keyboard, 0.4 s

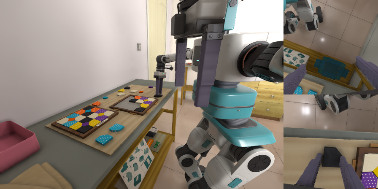R 124 340 957, -8 99 -14, -53 -17 -83, 46. L 110 99 294, 0 100 0, 3 0 -100, 128. Base. Camera 1180, -1 34 94, 100 4 0

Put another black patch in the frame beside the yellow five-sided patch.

R> f13
